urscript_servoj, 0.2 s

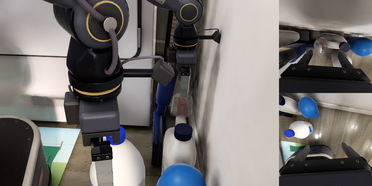R joints -15 33 -12 113 -22 38 23, 416 -182 453, 0 0 -100, 0 -100 0, 110. L joints 0 74 2 47 -26 59 1, 659 165 355, 3 0 -100, -22 -97 0, 86. Torso joints 93. Camera 421 -491 765, 14 83 -54, 99 -16 0
servoj([-0.2626, 0.5835, -0.2135, 1.9805, -0.3916, 0.6559, 0.4019]) # right
rq_move(0) # right
servoj([-0.0002, 1.2980, 0.0387, 0.8268, -0.4465, 1.0312, 0.0128]) # left
rq_move(57) # left
set_torso([0.093])

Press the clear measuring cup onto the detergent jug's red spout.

servoj([-0.0209, 1.2642, 0.0377, 0.8782, -0.4470, 1.0262, 0.0397]) # left
